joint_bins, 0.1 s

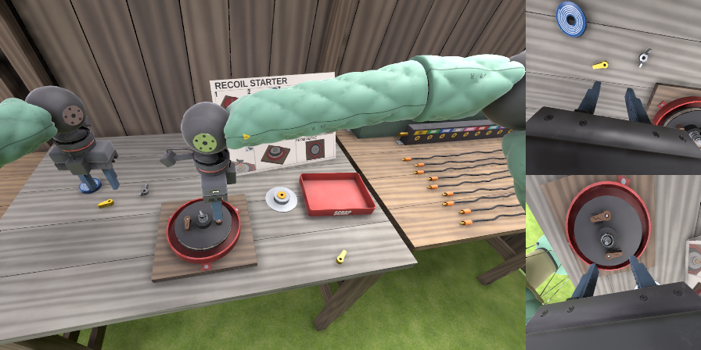R joints 121 10 -106 100 -61 76 -9, 654 178 119, 0 0 -100, 100 0 0, 56. L joints 126 60 -122 98 107 -88 28, 773 456 102, 0 0 -100, -9 -100 0, 44. Torso joints 465. Base. Camera 301 167 560, 69 -18 -70, -20 -98 6

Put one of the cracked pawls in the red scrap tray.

126 128 126 129 126 126 130 130 128 128 128 128 128 128 128 102 128 128 128 128
